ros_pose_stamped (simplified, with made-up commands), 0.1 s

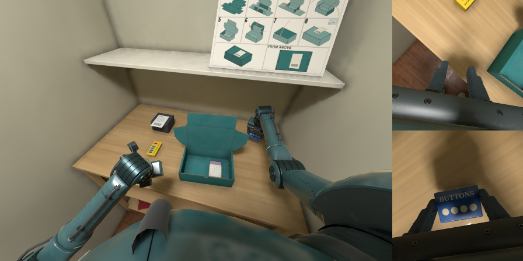R 567 -498 57, 22 -25 -94, -75 -67 0, 75. L 402 93 135, 44 3 -90, 4 -100 -1, 34. Base. Head -14 43. Camera 110 -20 607, 71 -17 -68, -24 -97 0
right_pose: {position: {x: 0.5674, y: -0.4978, z: 0.0569}, orientation: {x: 0.900, y: -0.402, z: 0.152, w: 0.071}}
right_gripper: {position: 0.0745}
left_pose: {position: {x: 0.4021, y: 0.0926, z: 0.1352}, orientation: {x: -0.974, y: -0.016, z: -0.225, w: 0.010}}
left_gripper: {position: 0.0344}
base: {forward: 0.0000, left: 0.0000, turn_left: 0.000}
head: {pan: -0.239, tilt: 0.751}

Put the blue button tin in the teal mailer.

right_pose: {position: {x: 0.5269, y: -0.4770, z: 0.0830}, orientation: {x: 0.900, y: -0.402, z: 0.151, w: 0.070}}
right_gripper: {position: 0.0721}
left_pose: {position: {x: 0.4018, y: 0.0926, z: 0.1353}, orientation: {x: -0.974, y: -0.016, z: -0.226, w: 0.010}}
